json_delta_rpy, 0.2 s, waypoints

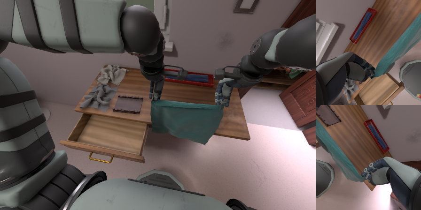R 388 -151 1084, -42 -2 -91, 91 6 -42, 0, tips 8 43 100, 19 38 102, 4 51 107, -11 41 102. L 388 62 1071, -41 3 -91, -91 6 41, 0, tips 11 -35 103, 18 -43 106, 3 -43 105, -10 -38 103. Base. Head 10 55. Camera 124 12 1412, 56 10 -82, 17 -98 0

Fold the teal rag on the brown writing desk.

{"right": {"position": {"x": -9.9, "y": -0.5, "z": -11.5}, "rotation": {"roll": 0.0, "pitch": 1.6, "yaw": 0.0}, "thumb": {"thumb_x": 7.9, "thumb_y": 14.8, "thumb_z": -8.8}, "index": {"index_x": -2.7, "index_y": -6.9, "index_z": -3.9}, "middle": {"middle_x": 0.1, "middle_y": -11.9, "middle_z": -5.7}, "ring": {"ring_x": 0.0, "ring_y": 0.3, "ring_z": -0.1}}, "left": {"position": {"x": -9.5, "y": -1.0, "z": -11.9}, "rotation": {"roll": -0.3, "pitch": 1.4, "yaw": 0.0}, "thumb": {"thumb_x": 5.0, "thumb_y": -23.0, "thumb_z": -12.2}, "index": {"index_x": -1.3, "index_y": 17.1, "index_z": -8.4}, "middle": {"middle_x": 1.3, "middle_y": 7.6, "middle_z": -4.3}, "ring": {"ring_x": 0.0, "ring_y": 0.1, "ring_z": 0.0}}, "base": {"forward": 0.0, "left": 0.1, "turn_left": 0.0}}
